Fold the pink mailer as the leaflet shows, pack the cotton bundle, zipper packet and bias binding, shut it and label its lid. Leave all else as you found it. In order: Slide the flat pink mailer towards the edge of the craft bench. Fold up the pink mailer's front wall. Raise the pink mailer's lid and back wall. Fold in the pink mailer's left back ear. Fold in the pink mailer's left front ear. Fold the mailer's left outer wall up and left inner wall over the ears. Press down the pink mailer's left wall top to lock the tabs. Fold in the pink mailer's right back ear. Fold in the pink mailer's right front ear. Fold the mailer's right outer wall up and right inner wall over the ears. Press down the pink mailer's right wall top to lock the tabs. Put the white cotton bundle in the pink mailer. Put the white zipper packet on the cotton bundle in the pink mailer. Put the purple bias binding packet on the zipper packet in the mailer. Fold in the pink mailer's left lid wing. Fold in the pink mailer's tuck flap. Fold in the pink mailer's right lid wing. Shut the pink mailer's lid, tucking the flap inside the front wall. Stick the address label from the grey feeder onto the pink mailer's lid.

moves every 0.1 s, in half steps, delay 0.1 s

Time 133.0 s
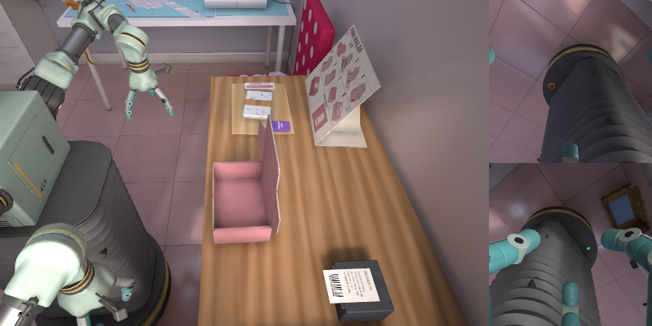C548 R431665302500600500412500452064t500460647i534520647m465520646e399627244 L421666467500600500593500463142t500581646i570460646m430459646e376610521

hold
hold
hold
hold
B507505498
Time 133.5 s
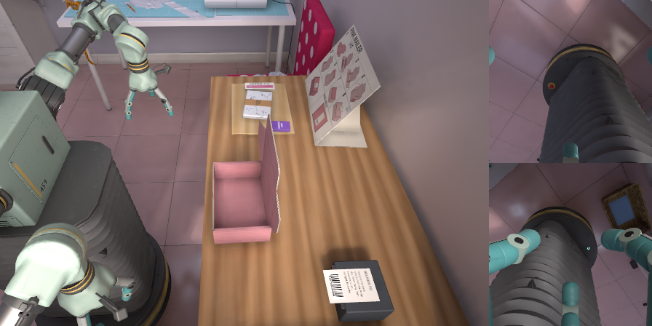C548 R431665302500600500412500452064t500460647i534520647m465520646e399627244 L421666466500600500593500463142t500581646i570460646m430459646e376609521

B518514494
B529524489
B538531486
L504502508499500502500 B544535485
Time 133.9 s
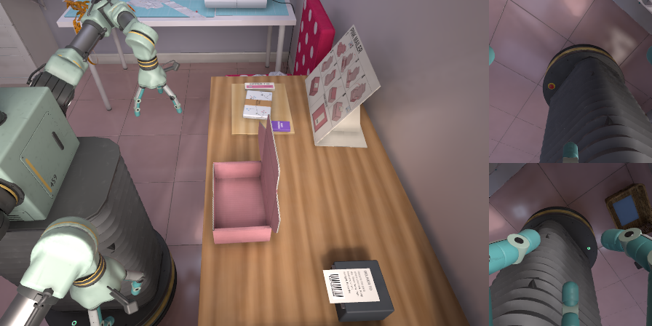C548 R437666307500600501411500454064t500460647i534520647m465520646e403627248 L431665471501600500592499461142t500581646i570460646m430459646e385609526

B545535485
B541532486
B533526489
B521517493
